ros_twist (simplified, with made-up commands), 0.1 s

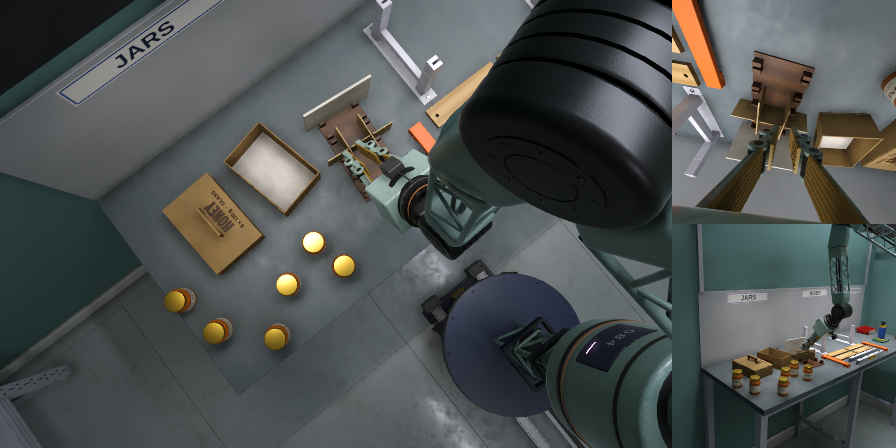R 746 158 107, 66 1 -75, -4 100 -2, 22. Camera 577 350 1104, 8 -6 -99, -60 -80 0

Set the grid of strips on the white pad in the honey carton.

twist: {linear: {x: 0.007, y: -0.012, z: 0.029}, angular: {x: -0.08, y: 0.07, z: 0.71}}
gripper: {position: 0.022}
